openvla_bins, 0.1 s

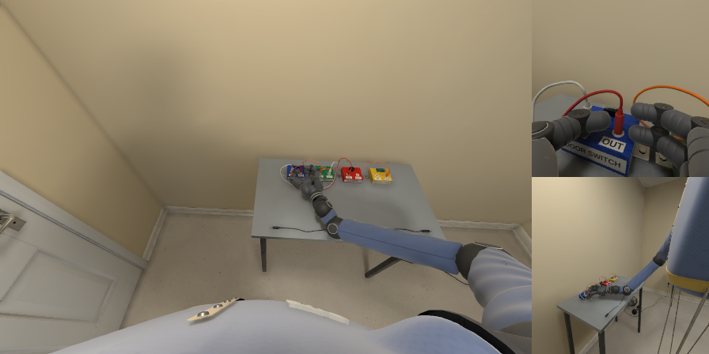R 186 -40 1096, -25 -69 68, 97 -22 14, 23, tips 0 -24 159, 15 22 160, -15 22 160. Base. Camera 905, 0 -60 -80

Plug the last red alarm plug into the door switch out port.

128 128 128 128 128 128 38 128 128 128 128 127 128 128 128 128 128 128 128
